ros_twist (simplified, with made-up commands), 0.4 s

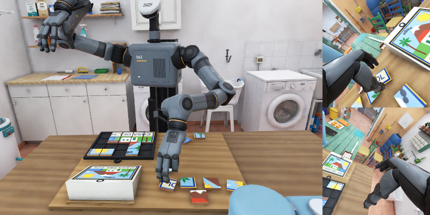R 562 -200 453, 0 0 -100, 100 0 0, 96, tips 17 -13 122, 29 106 123, 6 107 125, -18 107 121. L 693 246 68, 0 0 -100, -100 3 0, 57, tips 17 -10 124, 27 -84 125, 6 -84 125, -13 -40 67. Base. Camera 1251 410 497, -90 -29 -34, -29 96 -3

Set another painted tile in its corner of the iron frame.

right_twist: {linear: {x: 0.000, y: 0.000, z: 0.000}, angular: {x: 0.00, y: 0.00, z: 0.00}}
right_gripper: {position: 0.096}
right_thumb: {thumb_x: 0.000, thumb_y: 0.000, thumb_z: 0.000}
right_index: {index_x: 0.000, index_y: 0.000, index_z: 0.000}
right_middle: {middle_x: 0.000, middle_y: 0.000, middle_z: 0.000}
right_ring: {ring_x: 0.000, ring_y: 0.000, ring_z: 0.000}
left_twist: {linear: {x: 0.002, y: 0.007, z: -0.043}, angular: {x: 0.00, y: 0.00, z: 0.00}}
left_gripper: {position: 0.057}
left_thumb: {thumb_x: 0.000, thumb_y: 0.000, thumb_z: 0.000}
left_index: {index_x: 0.000, index_y: 0.000, index_z: 0.000}
left_middle: {middle_x: 0.000, middle_y: 0.000, middle_z: 0.000}
left_ring: {ring_x: 0.000, ring_y: 0.000, ring_z: 0.000}
cmd_vel: {linear: {x: 0.000, y: 0.000}, angular: {z: 0.000}}
